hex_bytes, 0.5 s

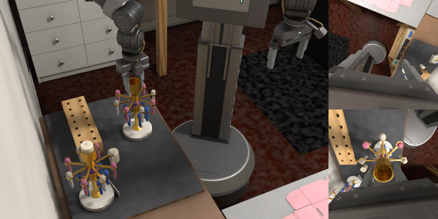R -114 865 1089, 0 100 0, 82 0 57, 48. L 381 673 981, 0 100 0, -88 0 -47, 110. Base. Camera 1116, 0 67 74, 100 0 0

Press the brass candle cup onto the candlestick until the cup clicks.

7F78008C8800800800A69800800800800800800000800800800
